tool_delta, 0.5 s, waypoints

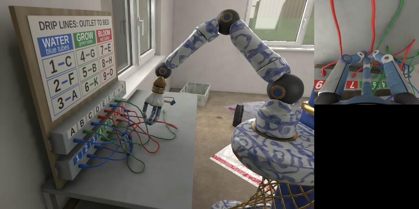R -36 463 847, -26 96 -14, -26 -21 -94, 0, tips 0 -7 147, 7 5 146, -4 3 147. Base. Camera 529, 0 40 92, 100 0 0

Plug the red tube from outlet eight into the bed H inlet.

R525502449499500501522t500522487i476485481m525485480 B500500501
